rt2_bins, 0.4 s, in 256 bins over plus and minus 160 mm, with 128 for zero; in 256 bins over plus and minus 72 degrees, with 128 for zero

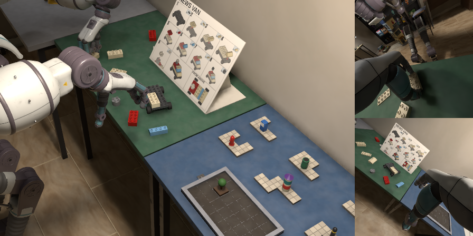R 342 -532 246, 0 0 -100, 100 0 0, 119, tips 21 -14 152, 30 130 154, 6 130 155. L 595 51 24, 0 1 -100, 96 29 0, 36, tips 22 -19 153, 22 -97 155, 9 -54 88. Camera -180 -1359 1103, 49 55 -67, 75 -66 2

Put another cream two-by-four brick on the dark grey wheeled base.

0 128 128 128 128 128 128 0 128 128 128 128 128 128 128 128 128 128 128 133 128 128 128 211 128 130 129 127 127 129 128 128 124
